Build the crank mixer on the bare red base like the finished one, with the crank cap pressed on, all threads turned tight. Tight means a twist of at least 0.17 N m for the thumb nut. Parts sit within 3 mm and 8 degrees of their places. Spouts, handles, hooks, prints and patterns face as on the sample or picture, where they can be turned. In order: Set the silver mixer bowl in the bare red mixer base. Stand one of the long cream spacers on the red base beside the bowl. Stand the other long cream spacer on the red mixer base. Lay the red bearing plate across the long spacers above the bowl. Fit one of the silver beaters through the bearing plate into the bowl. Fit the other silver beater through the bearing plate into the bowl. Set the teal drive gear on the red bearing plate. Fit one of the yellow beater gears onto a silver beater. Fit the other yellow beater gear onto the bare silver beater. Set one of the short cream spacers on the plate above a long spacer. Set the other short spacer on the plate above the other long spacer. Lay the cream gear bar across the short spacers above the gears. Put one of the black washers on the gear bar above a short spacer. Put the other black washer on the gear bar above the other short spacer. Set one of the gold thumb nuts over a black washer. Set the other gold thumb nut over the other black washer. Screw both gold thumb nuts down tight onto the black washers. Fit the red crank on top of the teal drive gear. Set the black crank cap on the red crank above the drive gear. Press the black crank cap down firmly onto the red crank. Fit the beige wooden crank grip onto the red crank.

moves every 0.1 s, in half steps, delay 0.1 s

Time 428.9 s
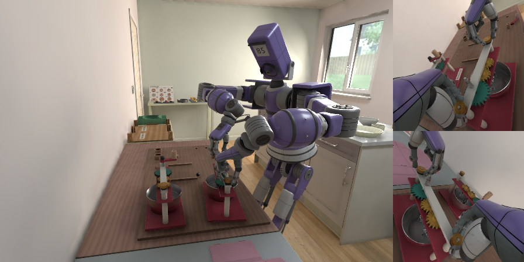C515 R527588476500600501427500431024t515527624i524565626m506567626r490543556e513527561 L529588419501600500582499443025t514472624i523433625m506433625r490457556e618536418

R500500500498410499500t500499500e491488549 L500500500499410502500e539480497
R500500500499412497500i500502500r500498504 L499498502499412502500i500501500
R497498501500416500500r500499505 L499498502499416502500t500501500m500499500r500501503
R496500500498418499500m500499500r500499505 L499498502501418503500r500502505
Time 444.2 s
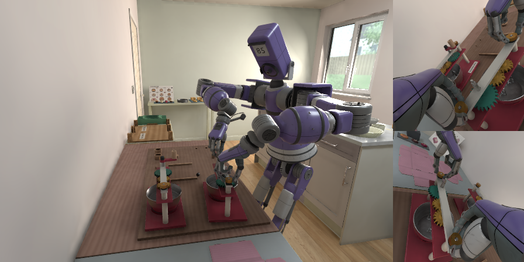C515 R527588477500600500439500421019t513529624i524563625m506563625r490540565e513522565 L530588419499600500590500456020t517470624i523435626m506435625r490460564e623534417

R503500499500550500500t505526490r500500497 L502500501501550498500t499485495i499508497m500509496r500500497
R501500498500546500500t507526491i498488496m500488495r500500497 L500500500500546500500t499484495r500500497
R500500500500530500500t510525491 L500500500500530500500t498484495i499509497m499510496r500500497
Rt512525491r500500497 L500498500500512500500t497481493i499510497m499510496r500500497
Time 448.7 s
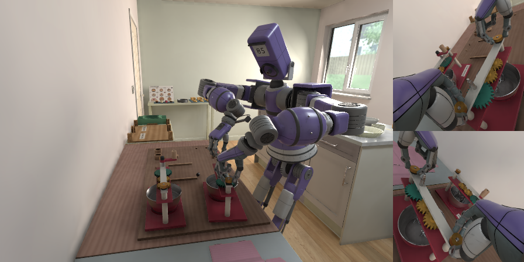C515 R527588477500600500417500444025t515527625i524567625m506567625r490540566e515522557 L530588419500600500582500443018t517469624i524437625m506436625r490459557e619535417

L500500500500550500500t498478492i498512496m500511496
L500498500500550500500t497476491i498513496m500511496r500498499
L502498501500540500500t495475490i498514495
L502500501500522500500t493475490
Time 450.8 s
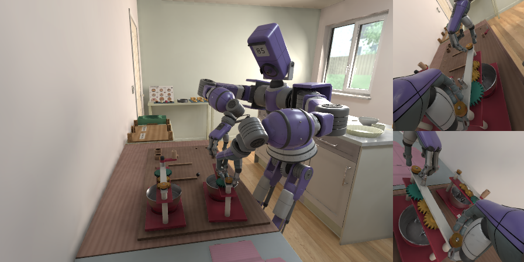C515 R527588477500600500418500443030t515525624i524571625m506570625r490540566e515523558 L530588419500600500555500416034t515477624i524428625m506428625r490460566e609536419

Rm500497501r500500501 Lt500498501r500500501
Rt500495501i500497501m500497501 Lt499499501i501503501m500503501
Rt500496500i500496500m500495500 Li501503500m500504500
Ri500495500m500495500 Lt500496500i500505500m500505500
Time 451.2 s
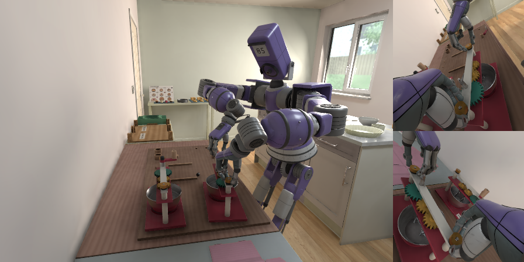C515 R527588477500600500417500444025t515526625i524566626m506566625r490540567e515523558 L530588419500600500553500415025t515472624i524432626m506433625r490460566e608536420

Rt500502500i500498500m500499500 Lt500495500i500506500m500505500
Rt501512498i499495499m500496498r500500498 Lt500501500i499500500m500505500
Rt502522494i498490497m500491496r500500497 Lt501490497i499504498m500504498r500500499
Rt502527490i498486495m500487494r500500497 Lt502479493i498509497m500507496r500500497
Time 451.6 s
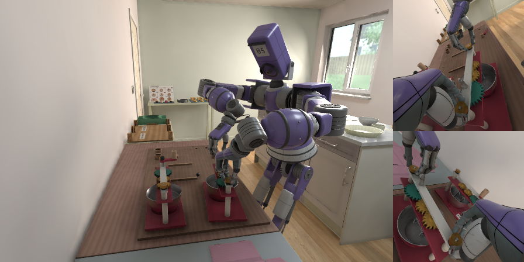C515 R527588477500600500417500444020t516529624i524564626m506563625r490540565e515523558 L529588419500600500553500415021t515472625i524434626m506437626r490460566e608536420

Rr500500497 Lt502478493i499510497m500508496
Rt502526490i498485494m499487494r500500497 Lt502481494r500500497
Ri497485495r500500497 Li499510497r500500497
Rr500500497 Lr500500497
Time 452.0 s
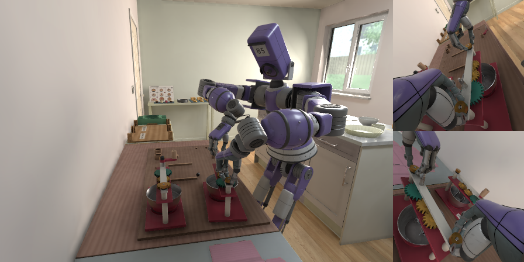C515 R527588477500600500417500444017t515530624i525563625m506562625r490540562e515523558 L530588419500600500553500415018t515469624i524435625m506437625r490460563e608536420

R500498500500502500500r500501497 L502498501500502500500r500500497
R500500500500518500500 L502498501500516500500
R499500502500534500500r500501498e511494472 L502498501500534500500t502480493i498511497m499509496r500499497
R499500502500542500500 L502500501500544500500t502477492i498512497m499510496
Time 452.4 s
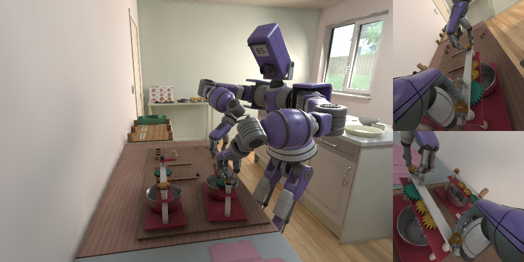C515 R527588477500600500413500450017t514531624i524563625m505562625r490541558e516522555 L530588419500600500547500412018t516469624i524435625m506437625r490460559e605536421

R499500502500542500500 L502498501500542500500t501475490i498514496m500512495r500499498
R499500502502528501500t507526490r500501499 L501498503500526500500t500474490i498515495r500499499
Lr500499499
Lt497474490r500499499
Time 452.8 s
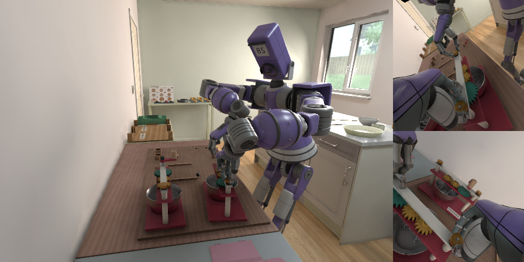C515 R527588477500600500404500472016t511531624i524562625m505561624r490542557e518523550 L529588419499600500526501403017t519469624i524435625m506439625r490458557e598536423

Rt509526490m500488495r500501499
Rt507520493i498489496m500491496 Lt497480493i498511497m500508497
R500498500500498500500t502507498i499496499m500497499 Lt499493498i499504499m500503499
R500498500500496500500t499500500i500501500m500501500r500499501 L504500502501498498500t500501500i500499500m500499500
Rt500499500i500502500m500502500 Lt500501500i500499500m500499500
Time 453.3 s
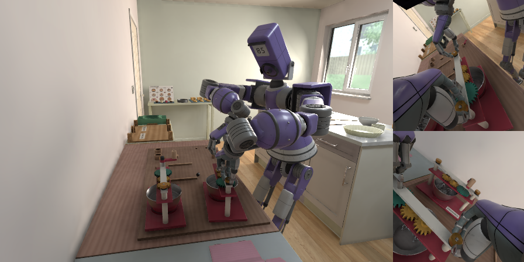C515 R527588477500600500404500471018t511529624i524563625m505561624r490543556e518523550 L529588419499600500526500403018t519470624i524435625m505438625r490457556e598536423

R502500501500494500500t500499500i500502500m500502500 L502500501500494500500t500501500i500498500m500498500
R502500501500468500500t500499500i500502500m500502500 L502500501498468499500t500501500i500498500m500498500
R502500501500442500500t501495500i500505500m500506500r500500501 L503500499498442499500t499505500i500495500m501494500r500501502e570492474
R499500502498452499500t502493500i500508500m501509500r500499505 L502500501500452500500t497509500i500493500m501490500r500501505
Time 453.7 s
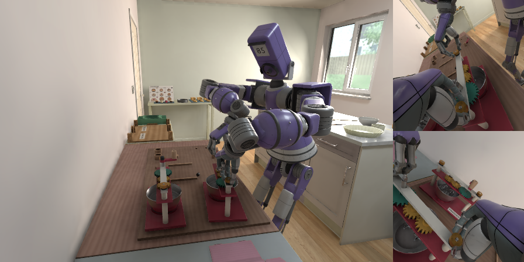C515 R527588477500600500407500462022t511528624i524565625m505564625r490542557e517523552 L529588419500600500534500406023t519472625i524433625m505436625r490457556e601536422

R499500502498478499500t503494500r500499505 Lt497507500i500496500m501492500r500502506
Rm501504501r500499506 Lt497503500m500496500r500502506
Rr500499505 Lt498501500r500501505
Rt501500501
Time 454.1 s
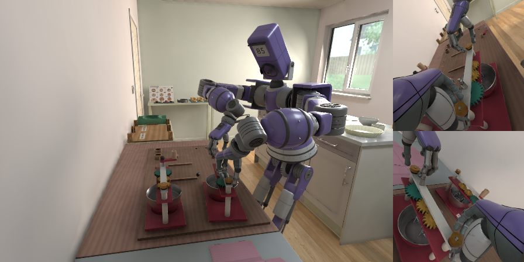C515 R527588477500600500418500443037t514521624i524573625m506573625r490541563e515523558 L529588419500600500553500415038t516479625i524427626m506426625r490460563e608536420

hold
Rt501500500 L502498501r500500501
R500500500
hold
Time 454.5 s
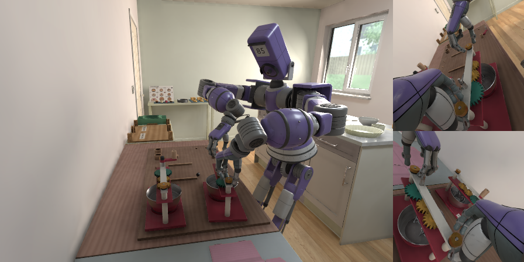C515 R527588477500600500418500443037t515521624i524573625m506573626r490540566e515523558 L530588419500600500553500415038t515480625i524427626m506426625r490460566e608535419

hold
R500476500e504478500 L500482500
R499450502 L500464500
R485436517500502500500 L500448500
R470444539 L500448500
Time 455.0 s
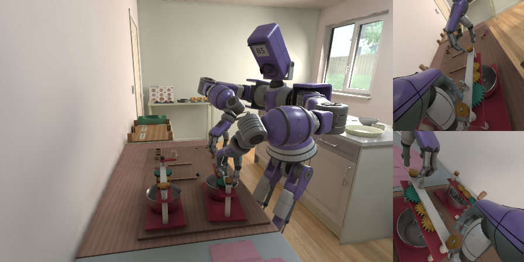C515 R526582477500600499418500443038t515521624i524573625m506573626r490540566e515518560 L530583419500600500553500415038t515480625i524427626m506426625r490460566e609533419

R449456559500504500500 L500450500500498500500
R436472576500506500500e488488588 L499462502
R426482586500508500500e492492598 L500478500
R426482586500508500500e497494601
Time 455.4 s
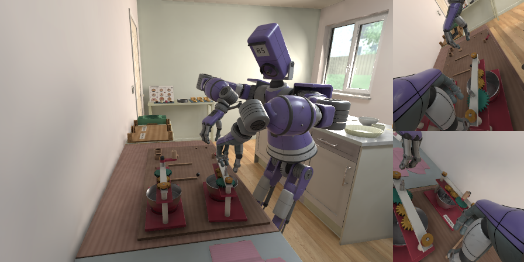C515 R517574488500600499416500446038t515521624i524573625m506573626r490540566e513515573 L530575419500600500554500416038t515480625i524427626m506426625r490460566e609531419

R427482585502506501500e502500599 L500498500
R430484584502506501500e508504593
R429484585500506500500e514506589
R428486587501508498500e518506587
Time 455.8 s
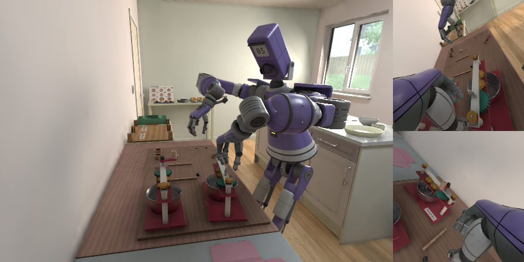C515 R501570507500600500413500450038t515521624i524573625m506573626r490540566e514515598 L530574419500600500554500416038t515480625i524427626m506426625r490460566e609530419

R426482586500508500500e521508579
R427482585500506500500e523510571
R427482585502506501500e525510568
R431484582502506501500e524510556
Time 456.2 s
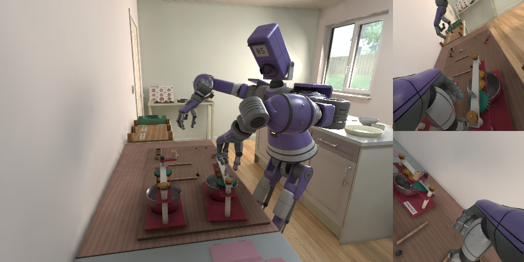C515 R485567525500600499411500454038t515521624i524573625m506573626r490540566e518517614 L530574419500600500554500416038t515480625i524427626m506426625r490460566e609531419

R445486567500506500500e518510540
R459490547500504500500e515504529
R479498525
R492496507
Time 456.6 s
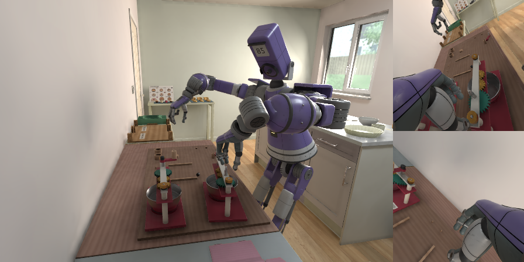C515 R475564537500600500410500457038t515521624i524573625m506573626r490540566e521518620 L530574419500600500554500416038t515480625i524427626m506426625r490460566e609530419

hold
hold
R500500500
hold
B497498497
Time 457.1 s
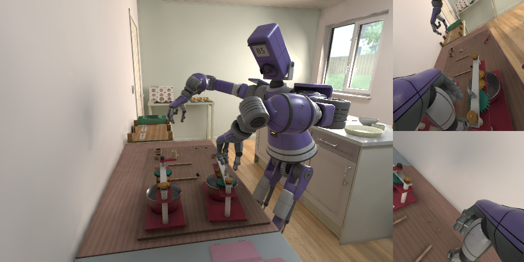C515 R475564538500600500410500457038t515521624i524573625m506573626r490540566e521518620 L530574419500600500554500416038t515480625i524427626m506426625r490460566e609530419

B487493487
B473486474
B460479462
B451474453
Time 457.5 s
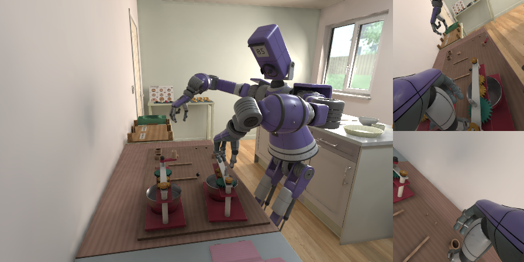C515 R479565550500600500408501462038t515521624i524573625m506573626r490540566e528518628 L528575429500600501550500413038t515480625i524427625m506426625r490460566e608530424

B446472448
B446473448
B453476454
B462480462
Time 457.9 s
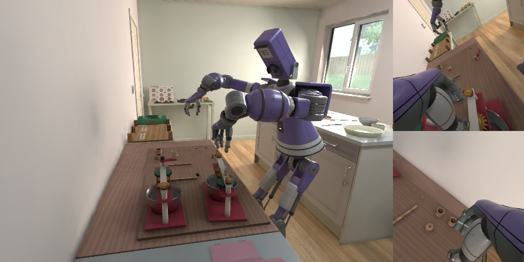C515 R500564594500600500403500477038t515521624i524573625m506573626r490540566e562518665 L529574467500600500535500406038t515480625i524427625m506426625r490460566e606530450

B475487475
B489494489
hold
hold
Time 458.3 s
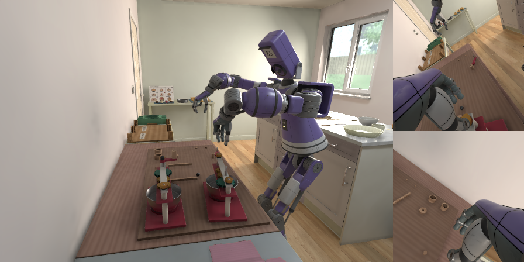C515 R507564605500600500402500482038t515520624i524573625m506573626r490540566e573518673 L530574477500600500531500405038t515480625i524427625m506426625r490460566e607530457

hold
hold
hold
hold
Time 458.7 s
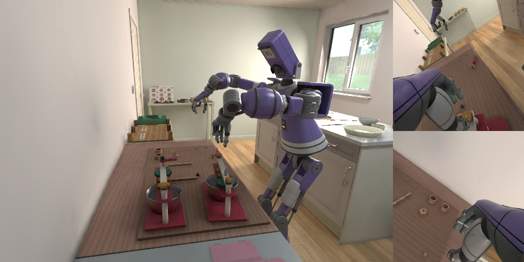C515 R506564605500600500402500481038t515520624i524573625m506573626r490540566e572518673 L530574476500600500531500405038t515480625i524427625m506426625r490460566e606530457

hold
L499508524500494500500t500496500i500503500m501503500
L501518552500488500500t500494500i500506500m501505500
L504526578500482500500m500505500
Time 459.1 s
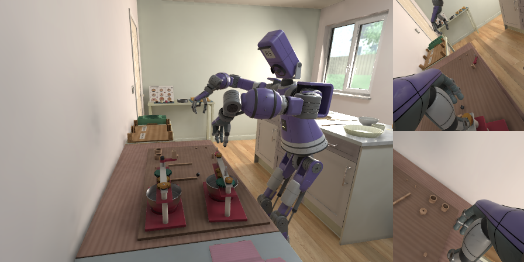C515 R506564605500600500402500481038t515520624i524573625m506573626r490540566e572518673 L530576481500600500535500406032t515476625i524430626m507429625r490460566e608531456

L503532593500478500500t500496499i499503499m500502499
L503536602500476500500t501485496i499507498m499507498r500500498e509502495
L502536604500474500500t500497499i500502500m500501500r500499500e500498500
L504536605502474501500t500492498i499505499m500504499r500500498e491498505
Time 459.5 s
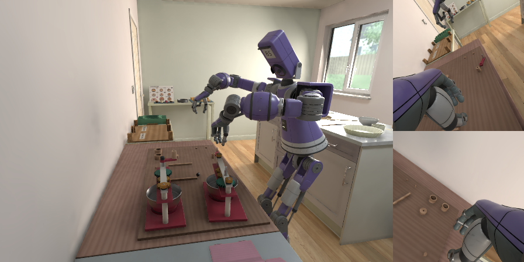C515 R506564605500600500402500481038t515520624i524573625m506573626r490540566e572518673 L530583501501600499550499414015t516466622i523437624m506435624r490460565e609532455

L503534602502476501500t499507502i500496501m500498501r500500501
L502534604502476501500t499507502
L502536604500474500500m500498501
L502536604500474500500
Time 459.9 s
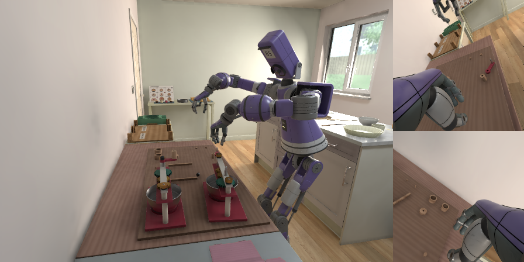C515 R506564605500600500402500481038t515520624i524573625m506573626r490540566e572518673 L531590522500600500564500423025t515473624i523433625m506433625r490460566e603532458

L502536604500474500500e445496540
L502536604502474501500
L502534601502474501500
L502538604500474500500
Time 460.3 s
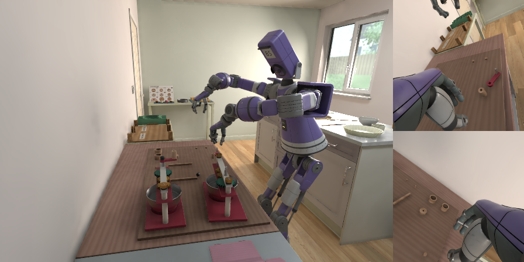C515 R506564605500600500402500481038t515520624i524573625m506573626r490540566e572518673 L531597543501600500577500436026t515473625i523433625m506433625r490460566e592533467

L502536606499474502500
L502536606501474503500
L502534599502474501500e446536583
L503540593500474500500e451536585
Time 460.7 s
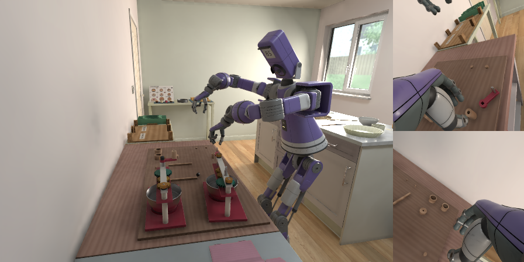C515 R506564605500600500402500481038t515520624i524573625m506573626r490540566e572518673 L532605564500600500587500451026t515473625i523433625m506433625r490460566e579541483

L502544581500478500500e462540582
L503550553500486500500e480542555
L499542524
L500528504
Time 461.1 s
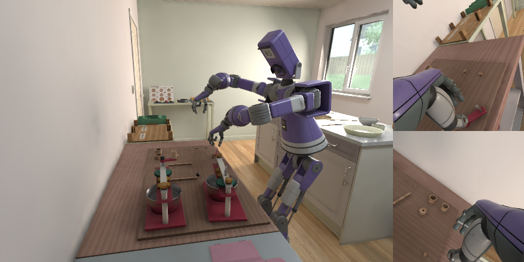C515 R506564605500600500402500481038t515520624i524573625m506573626r490540566e572518673 L532614576501600500592499460026t515473625i523433625m506433625r490460566e574548495

hold
hold
L500500500
hold
hold
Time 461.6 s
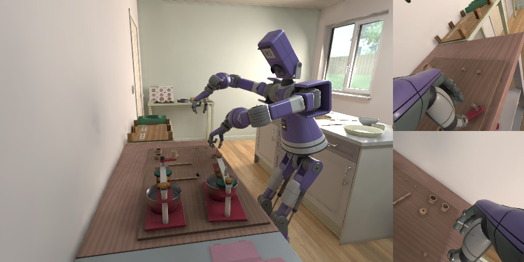C515 R506564605500600500402500481038t515520624i524573625m506573626r490540566e572518673 L532615576500600500592500460026t515473625i523433625m506433625r490460566e574549495

hold
L498500499
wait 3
L502520501
L501538503499502502500
L501546503
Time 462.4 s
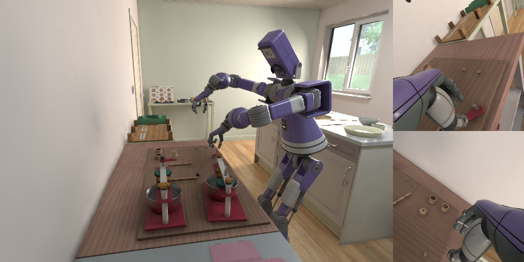C515 R506564605500600500402500481038t515520624i524573625m506573626r490540566e572518673 L532618576500600500592499460026t515473625i523433625m506433625r490460566e574551496

L499536502
L502532501
L502526501
L502516501e501506503
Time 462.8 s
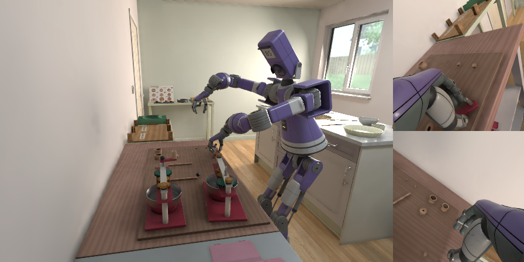C515 R506564605500600500402500481038t515520624i524573625m506573626r490540566e572518673 L532625577500600500591500459026t515473625i523433625m506433625r490460566e575556497

Le497498501
Lt501494500i500505500m500504500
hold
Lt501494500i500505500m500505500
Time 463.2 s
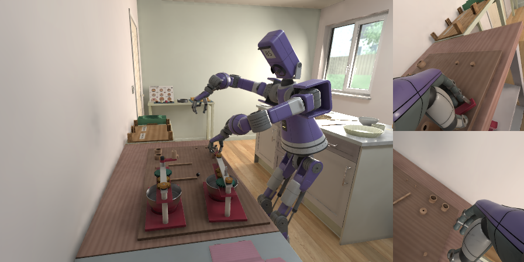C515 R506564605500600500402500481038t515520624i524573625m506573626r490540566e572518673 L532626577500600500591500459023t514473625i524435625m506435625r490460566e575555497

L498506499t501492499i500505500m500505500
Lt501492499i500505500m500505500
Lt501491499i500505500m500505500
Li500505500m500505500
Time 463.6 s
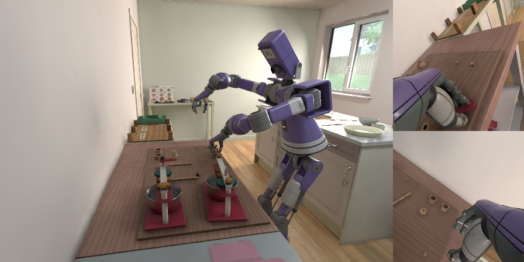C515 R506564605500600500402500481038t515520624i524573625m506573626r490540566e572518673 L532626577500600500591500459016t514472625i524442626m506441625r490460566e575555497

Lt501490499i500506500m500505500
Lt501493499i500502500m500501500
Lt502486496i499503498m500502498r500500499
Lt502479494i498505497m500505497r500500497
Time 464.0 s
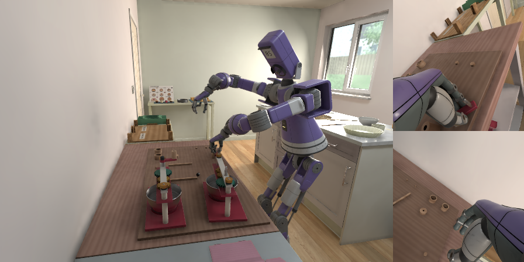C515 R506564605500600500402500481038t515520624i524573625m506573626r490540566e572518673 L532626577500600500591500459013t514472626i524445626m506444626r490460566e575555497

Lt503475492i498508497m500507496
Lt503477493r500500497
Li499509497m499508497r500500497
hold
